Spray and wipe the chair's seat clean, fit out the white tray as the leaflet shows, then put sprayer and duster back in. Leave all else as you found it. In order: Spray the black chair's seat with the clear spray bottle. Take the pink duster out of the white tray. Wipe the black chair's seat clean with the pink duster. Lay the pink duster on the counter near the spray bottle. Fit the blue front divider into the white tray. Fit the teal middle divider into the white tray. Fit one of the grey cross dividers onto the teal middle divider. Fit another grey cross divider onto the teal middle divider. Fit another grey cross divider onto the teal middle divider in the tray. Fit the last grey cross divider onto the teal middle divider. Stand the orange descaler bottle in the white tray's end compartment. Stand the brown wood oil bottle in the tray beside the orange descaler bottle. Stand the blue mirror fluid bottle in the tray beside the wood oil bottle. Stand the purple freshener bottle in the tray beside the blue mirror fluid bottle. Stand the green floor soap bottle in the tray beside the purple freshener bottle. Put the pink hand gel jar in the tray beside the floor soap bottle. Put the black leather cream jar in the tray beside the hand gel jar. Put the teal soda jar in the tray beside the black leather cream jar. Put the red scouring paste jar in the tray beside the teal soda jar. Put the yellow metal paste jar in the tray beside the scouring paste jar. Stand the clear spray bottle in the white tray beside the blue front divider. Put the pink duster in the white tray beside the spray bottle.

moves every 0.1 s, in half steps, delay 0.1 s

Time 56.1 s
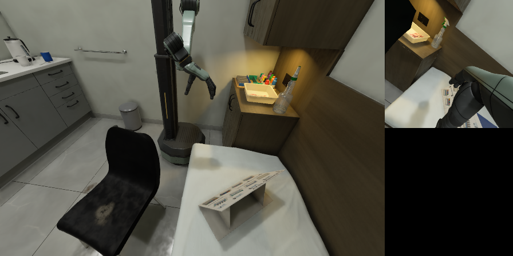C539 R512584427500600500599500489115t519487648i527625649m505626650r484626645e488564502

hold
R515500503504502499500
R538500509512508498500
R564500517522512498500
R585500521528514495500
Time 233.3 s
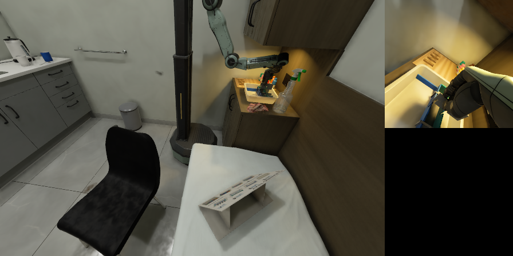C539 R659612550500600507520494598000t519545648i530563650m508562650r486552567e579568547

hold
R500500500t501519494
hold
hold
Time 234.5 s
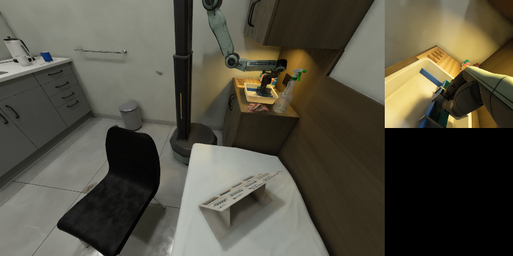C539 R660622550501600508516492598000t519545648i530563650m508563650r486552567e580567547

R500528500
R498526500
R498516500
R500504500
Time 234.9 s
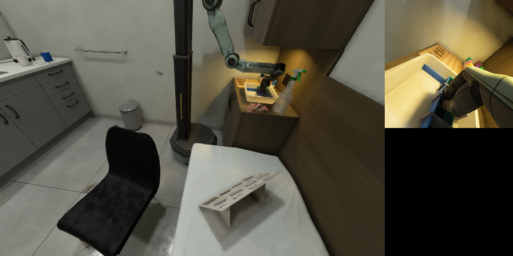C539 R660628550501600508516492598000t519545648i530563650m508563650r486552567e580567547

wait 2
Rt500510497i499495498m500496498
R500500498t499500500i500499500m500499500
Rt500499500i500501500m500501500
hold
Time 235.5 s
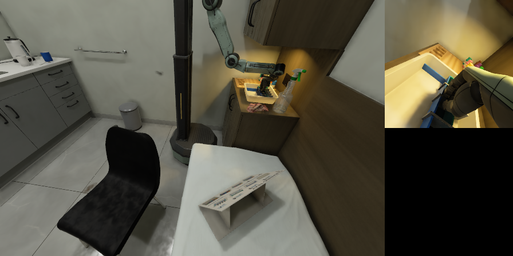C539 R660628550502600507516492598000t519544649i531563650m508563650r486552567e580567547

Rt500500499i500501500m500501500
R500498500t500499500i500501500m500501500
R500484500t500495500i500506500m500506500r500500501
R500466500t500491500i500512500m500511499r500498506
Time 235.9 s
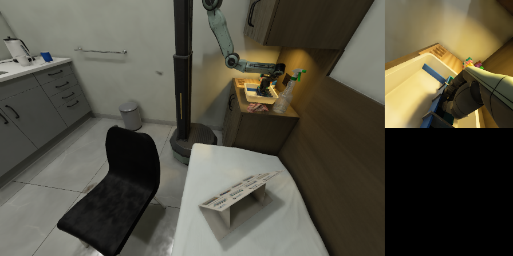C539 R660628550502600507516492598003t519543648i531565650m508565650r486552567e580567547

R500454500t501490500i500513500m500512500
R500456500t501494500i500508500m500508500r500499506
R500472500t500499500r500499506
Rr500499506
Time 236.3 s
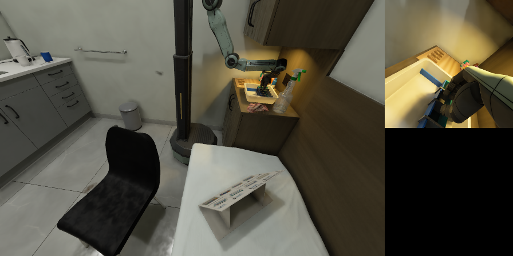C539 R659619550502600507516492598025t519533649i531578650m508577650r486550573e579568547

hold
Rt500501500
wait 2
Rt500495501i500507501m500496497
Rt500481503i497522503m499482483
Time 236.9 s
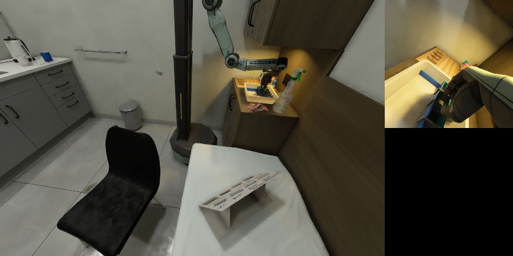C539 R659618550502600507516492598024t519535649i531578650m508578650r486549579e579568547

Rt501469502i494536501m499475463r500499501
Rt500460498i493537497m499480449
Rt500470496i493525495m501492463
Rt500482496i494512496m501499482
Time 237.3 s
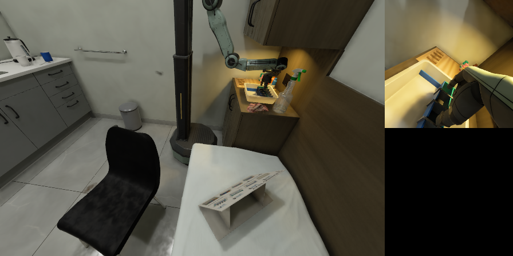C539 R660618550502600507516492598059t520505651i525613652m507552612r486548580e579568547

Rm501500494
Rm500501495
hold
hold
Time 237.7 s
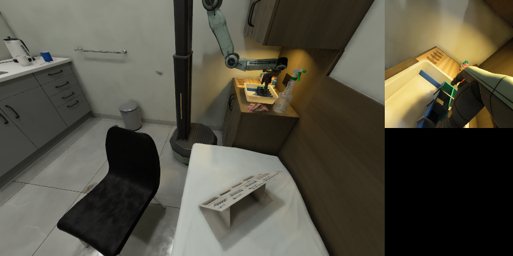C539 R660618550502600507516492598082t519487647i520625648m508551592r486548580e579568547

R500498500
Re502508500
Re502518500
Re504524499
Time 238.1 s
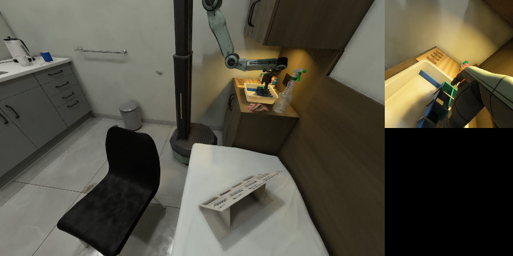C539 R659618550502600507516492598083t519487647i519625648m508552590r486548580e579568547

Re504528499
R500498500e506532499
Re506534499
Re507534497
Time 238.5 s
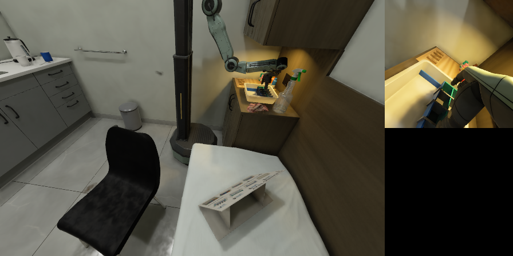C539 R660618550502600507516493598083t519487647i519625648m508552590r486548580e580574547

Re507532497
R500500500e507528497
R500502500e506520499
Re504514499
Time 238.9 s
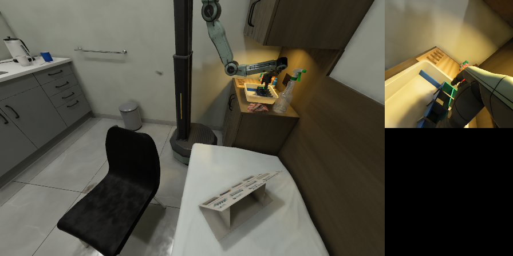C539 R660618550502600507516492598083t519487647i519625648m508552590r486548580e581582546

hold
hold
hold
hold
hold
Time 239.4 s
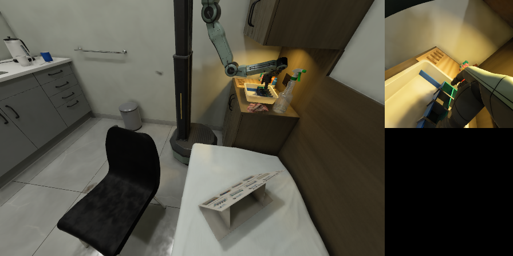C539 R659618550502600507516492598083t519487647i519625648m508552590r486548580e582583546

R511494516499506494500t500509502i500490502
R525488534499514486500t500512502i500487502
R533484545499518482500t500514501i500485501
R536482552498522478500t500512500i500488500
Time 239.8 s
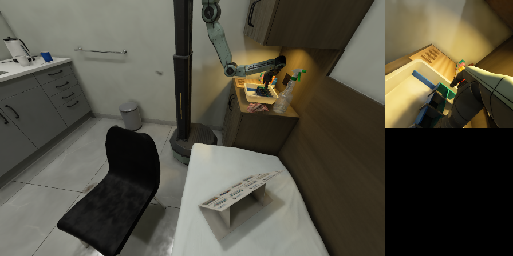C539 R664616555509599507522492597068t520496649i519614650m508552590r486548580e580585548

R541476557496524476500t500510500i500489500
R542474561495526474500t500510500i500490500
R545474565495528472500t500510500i500489500
R547474566493528473500t500511500i500489500
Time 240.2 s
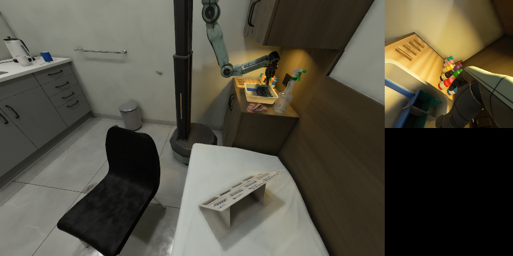C539 R674611567526596500538490592048t520509649i519600650m508552590r486548580e575588555

R547472568491528473500t500510500i500489500
R547472568491530473500t500510500i500495500
R547474568489530474500t500510500i500495500
R549476568487528476500t500499500i500498500
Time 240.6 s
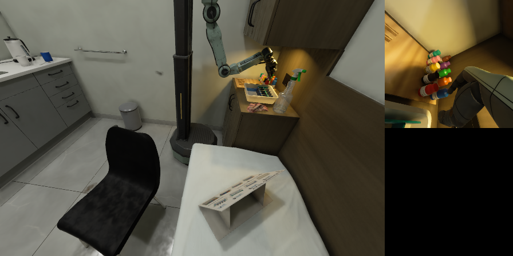C539 R685605581542589485556487582030t520522649i520589650m508552590r486548580e570591564

R549480568485528476500t501505499i501490499m500500498r500501498
R549482566485528476500t500501500i500498500m500501500r500501500
R544486561486526478500i500498500
R539494554486522482500t500509499i500493499m500500498r500500498
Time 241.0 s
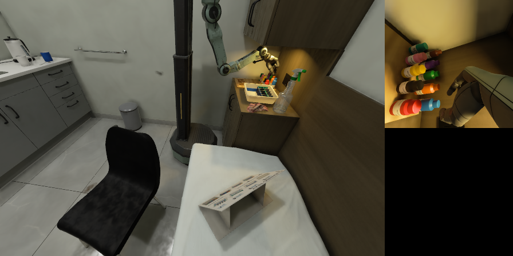C539 R696600595551579466570485570023t520526649i520584650m508552589r486549579e571591573

R530504541489518486500t499500500i499500500m500500501r500499500
R524510530492514489500t499500500m500500501
R516518521495510493500
R509524515495506495500t500499500
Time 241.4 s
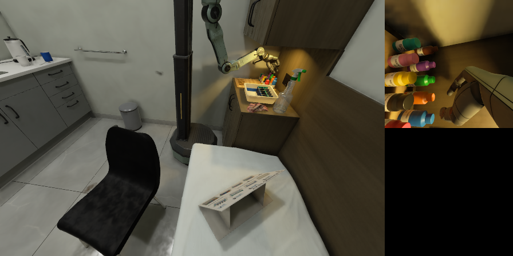C539 R703600603552572454577483562022t519528649i520584650m508552589r486548579e574588580

R505530507
R503532504
R500520500
hold
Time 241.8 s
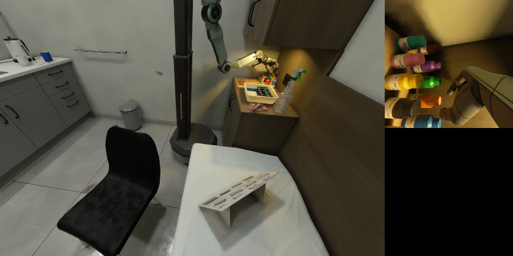C539 R704606605553570452578483560023t519527649i520585650m508553590r486548579e573588582

hold
hold
hold
R502512498t500504500i500497500
R502524498500502498500t500505500i500496500
